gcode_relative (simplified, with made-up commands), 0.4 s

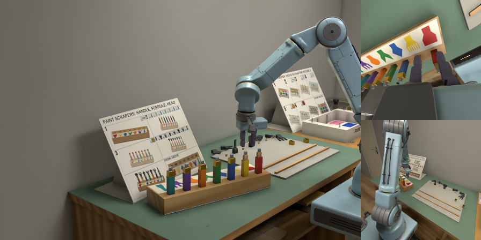R 444 231 1005, 6 -2 -100, -47 -88 -1, 29. Base. Camera -519 1579 1526, 66 -70 -26, -73 -69 0

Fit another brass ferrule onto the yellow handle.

G91 G1 X24.2 Y-107.9 Z-19.7 A-0.2 B0.4 C-15.0 S29.1
